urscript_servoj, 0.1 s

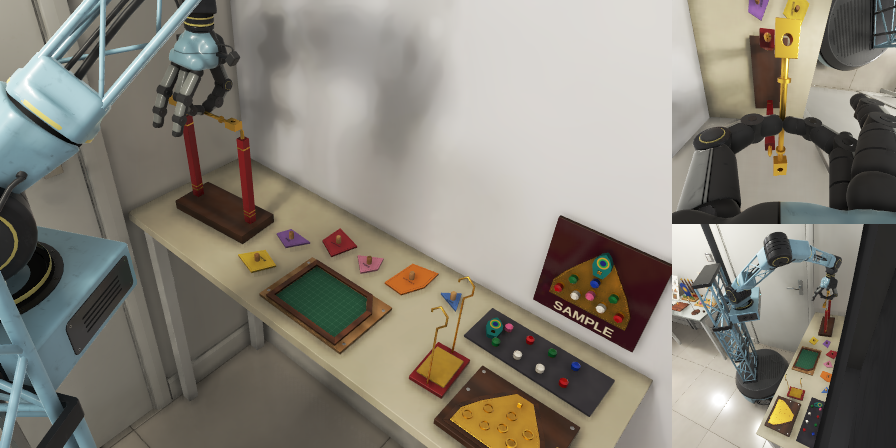R joints 44 51 64 104 134 -64 61, 684 12 1050, -10 4 -99, -91 39 11, 0, tips 0 -14 159, 30 95 176, 0 8 161, -30 95 176. Torso joints 585. Camera -355 -544 1635, 77 19 -61, 25 -97 1
servoj([0.7601, 0.8853, 1.1138, 1.8171, 2.3329, -1.1140, 1.0691])
rq_move(255)
set_thumb([0.000, -0.014, 0.159])
set_index([0.030, 0.095, 0.176])
set_middle([0.000, 0.008, 0.161])
set_ring([-0.030, 0.095, 0.176])
set_torso([0.585])

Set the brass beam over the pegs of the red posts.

servoj([0.7611, 0.8881, 1.1126, 1.8076, 2.3329, -1.1191, 1.0613])
set_thumb([0.000, 0.004, 0.146])
set_middle([0.000, -0.018, 0.142])
